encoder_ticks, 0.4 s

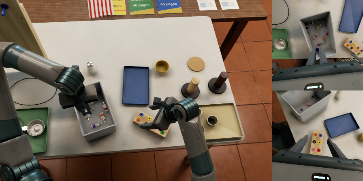R joints 82 6 -54 84 -86 99 -32, 577 124 85, -18 46 -87, 94 35 -1, 88. L joints -34 120 67 132 124 -90 -49, 386 291 141, 5 -3 -100, 89 -45 6, 13. Torso joints 460. Camera 251 -117 1108, 32 32 -89, 75 -66 4
2977,2112,1438,3002,1074,3180,1681,88,1658,3411,2808,3554,3464,1026,1486,13,460

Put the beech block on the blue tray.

2920,2136,1414,3042,1035,3137,1674,88,1658,3411,2808,3554,3463,1026,1486,0,460
